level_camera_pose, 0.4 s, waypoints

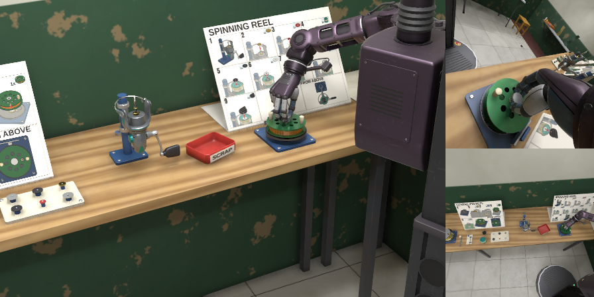R 156 789 1640, -1 100 0, -62 -1 -78, 17, tips 13 24 104, 20 54 105, 4 54 105, -9 36 47, -18 36 43. Base. Camera 1620, -1 48 88, 100 2 0
R539697660499600500438499422017t500500500i500500500m500500500r500500500l500500500 B500500500

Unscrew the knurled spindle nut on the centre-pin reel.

R539697660500600499477499403002t500520493i499493498m500489495
